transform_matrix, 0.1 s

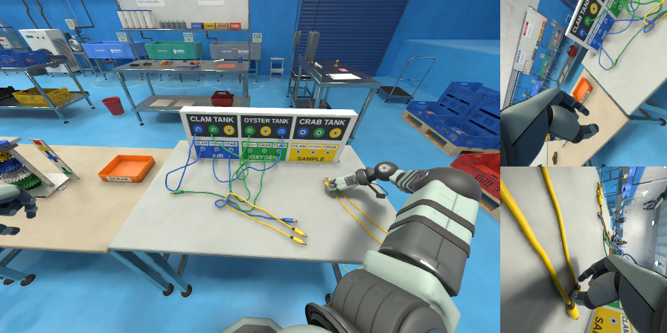R 400 -576 815, 56 -7 -83, 16 99 3, 11, tips 12 23 105, 13 56 105, 5 36 63, -8 34 56. L 475 276 1079, 9 19 -98, -91 42 0, 10, tips 12 -23 104, 13 -55 105, 5 -37 63, -8 -34 55. Base. Head -27 41. Camera 128 -39 1369, 67 -34 -66, -45 -89 0
right matrix: -0.814 0.156 0.560 0.400 0.144 0.987 -0.065 -0.576 -0.563 0.028 -0.826 0.815; gripper: 0.011; thumb: 0.012 0.023 0.105; index: 0.013 0.056 0.105; middle: 0.005 0.036 0.063; ring: -0.008 0.034 0.056
left matrix: -0.411 -0.907 0.089 0.475 -0.887 0.421 0.189 0.276 -0.209 -0.001 -0.978 1.079; gripper: 0.010; thumb: 0.012 -0.023 0.104; index: 0.013 -0.055 0.105; middle: 0.005 -0.037 0.063; ring: -0.008 -0.034 0.055
base: 0.000 0.000 0.000
head: -0.465 0.723

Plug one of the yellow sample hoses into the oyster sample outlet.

right matrix: -0.813 0.164 0.559 0.399 0.152 0.986 -0.069 -0.575 -0.563 0.029 -0.826 0.812; middle: 0.005 0.036 0.062; ring: -0.008 0.034 0.055
left matrix: -0.411 -0.907 0.089 0.475 -0.887 0.421 0.188 0.276 -0.208 -0.001 -0.978 1.079; thumb: 0.013 -0.023 0.104; ring: -0.008 -0.034 0.056
